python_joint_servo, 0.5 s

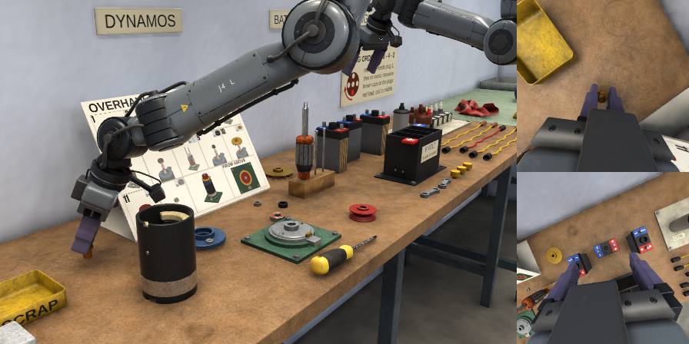R joints -5 -2 15 116 -19 -85 14, 468 -321 282, 42 -7 -91, -17 -99 0, 94. L joints 9 15 21 53 0 -45 26, 464 569 47, 29 31 -91, 73 -68 0, 21. Torso joints 672. Base. Camera -309 937 427, 65 -70 -30, -73 -68 -1
right.servo_j([-0.087, -0.034, 0.254, 2.023, -0.334, -1.490, 0.251])
right.gripper.move(0.094)
left.servo_j([0.163, 0.267, 0.371, 0.930, -0.003, -0.783, 0.448])
left.gripper.move(0.021)
torso.move(0.672)
base.move(0.000, 0.000, 0.000)

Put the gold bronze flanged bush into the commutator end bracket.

left.servo_j([-0.132, 0.169, 0.343, 1.423, -0.074, -0.937, 0.448])
left.gripper.move(0.001)
